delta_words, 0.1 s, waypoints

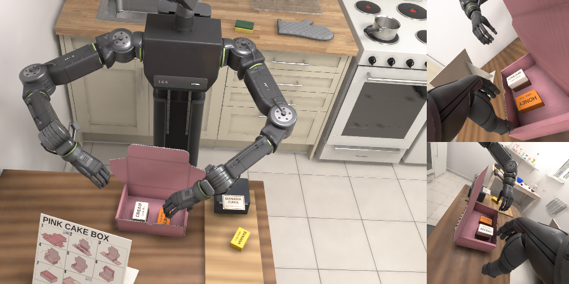R -257 1125 900, 7 98 16, 91 0 -40, 60, tips 12 3 105, 17 75 105, 3 75 105, -10 76 102, -23 78 91. L 8 1198 838, -12 99 0, 97 12 19, 57, tips 12 -5 105, 18 -74 105, 3 -74 105, -11 -74 102, -22 -74 92. Base. Camera 2148, 7 72 69, 99 -10 0

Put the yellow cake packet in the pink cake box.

R right 0 tipaway 0 close 1i500500500m500500500r500500500l500500500 L right 88 up 9 near 24 tipnear 1 ccw 14 open 12t500508500i500492500m500491500r500491500l499491497 B500500500
